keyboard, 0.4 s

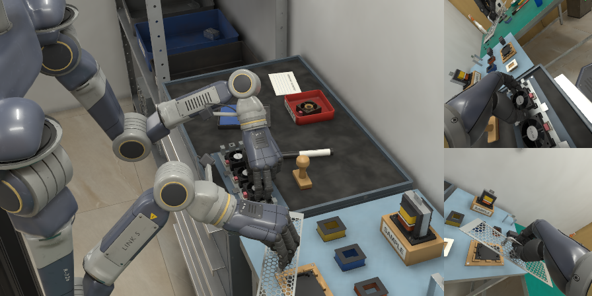R 65 776 719, 34 94 -4, 94 -34 -10, 0, tips 15 48 121, 21 53 126, 5 48 123, -12 48 121, -28 50 110. L 31 890 1023, -1 100 -2, -30 2 95, 45, tips 16 -16 125, 24 -76 125, 6 -76 125, -10 -43 56, -22 -41 51. Base. Camera 928, -3 60 80, 100 6 0

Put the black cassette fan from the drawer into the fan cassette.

L> f3 s1 z3 thumb -1 16 1 index 1 -8 0 middle 0 -8 2
